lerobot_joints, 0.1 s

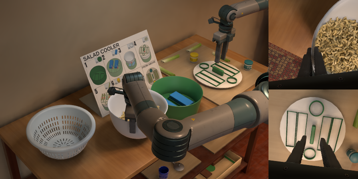R joints 102 60 -102 126 -87 85 -105, 503 -307 121, 0 0 -100, -17 -98 0, 40. L joints 118 76 -119 118 97 -77 70, 519 426 133, 9 -12 -99, 50 -85 15, 7. Torso joints 673. Base. Camera -175 1349 1172, 48 -65 -59, -79 -61 2
{"right_j1.pos": 101.7, "right_j2.pos": 60.3, "right_j3.pos": -101.6, "right_j4.pos": 125.7, "right_j5.pos": -87.1, "right_j6.pos": 85.2, "right_j7.pos": -105.3, "right_grip.pos": 32, "left_j1.pos": 118.2, "left_j2.pos": 75.9, "left_j3.pos": -118.6, "left_j4.pos": 117.5, "left_j5.pos": 97.0, "left_j6.pos": -76.7, "left_j7.pos": 70.0, "left_grip.pos": 5, "t1.pos": 673.0, "forward.pos": 0.0, "left.pos": 0.0, "turn_left.pos": 0.0}

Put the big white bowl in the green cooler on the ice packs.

{"right_j1.pos": 101.6, "right_j2.pos": 60.5, "right_j3.pos": -101.6, "right_j4.pos": 125.7, "right_j5.pos": -87.2, "right_j6.pos": 85.1, "right_j7.pos": -105.3, "right_grip.pos": 32, "left_j1.pos": 122.6, "left_j2.pos": 75.4, "left_j3.pos": -113.5, "left_j4.pos": 118.9, "left_j5.pos": 103.5, "left_j6.pos": -81.1, "left_j7.pos": 72.5, "left_grip.pos": 0, "t1.pos": 673.6, "forward.pos": -0.1, "left.pos": 0.0, "turn_left.pos": 0.0}
